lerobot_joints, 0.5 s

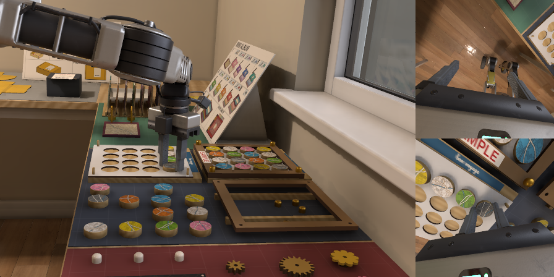R joints 77 37 -93 84 -99 79 32, 497 -188 31, 0 0 -100, 28 -96 0, 36. L joints -25 126 38 128 -60 76 -127, 324 240 249, 0 0 -100, 0 -100 0, 110. Torso joints 365. Base. Camera -91 -1027 384, 61 74 -27, 78 -62 7
{"right_j1.pos": 77.1, "right_j2.pos": 36.8, "right_j3.pos": -92.6, "right_j4.pos": 83.6, "right_j5.pos": -99.2, "right_j6.pos": 78.6, "right_j7.pos": 31.6, "right_grip.pos": 33, "left_j1.pos": -25.1, "left_j2.pos": 125.9, "left_j3.pos": 37.7, "left_j4.pos": 127.9, "left_j5.pos": -59.8, "left_j6.pos": 76.3, "left_j7.pos": -126.5, "left_grip.pos": 100, "t1.pos": 364.5, "forward.pos": 0.0, "left.pos": 0.0, "turn_left.pos": 0.0}

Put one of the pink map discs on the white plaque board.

{"right_j1.pos": 77.6, "right_j2.pos": 37.0, "right_j3.pos": -92.4, "right_j4.pos": 83.8, "right_j5.pos": -98.8, "right_j6.pos": 79.3, "right_j7.pos": 31.5, "right_grip.pos": 47, "left_j1.pos": -25.1, "left_j2.pos": 125.9, "left_j3.pos": 37.7, "left_j4.pos": 127.9, "left_j5.pos": -59.8, "left_j6.pos": 76.3, "left_j7.pos": -126.5, "left_grip.pos": 100, "t1.pos": 364.6, "forward.pos": -0.1, "left.pos": 0.1, "turn_left.pos": 0.0}
